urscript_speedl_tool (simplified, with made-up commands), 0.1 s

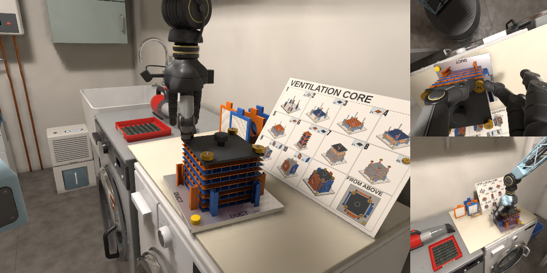R -42 229 632, 0 100 0, -12 0 99, 16, tips 0 -19 174, 30 97 176, 0 20 177, -30 102 174. Base. Camera 402, 1 36 93, 100 -3 0

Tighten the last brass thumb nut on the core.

speedl(in_tool([0.002, 0.005, -0.002, 0.03, 0.07, 0.72]), a=5)
rq_move(254)
set_thumb([0.000, 0.000, 0.000])
set_index([0.000, 0.000, 0.000])
set_middle([0.000, 0.000, 0.000])
set_ring([0.000, 0.000, 0.000])
set_base([0.000, 0.000, 0.00])
